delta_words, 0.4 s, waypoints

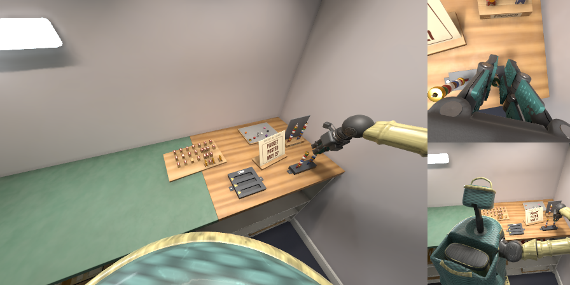R 545 532 525, 3 92 40, 100 0 -6, 15. Base. Camera 669, 0 68 73, 100 0 0

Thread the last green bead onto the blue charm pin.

R right 1 down 5 tipaway 0 close 2 B500500500
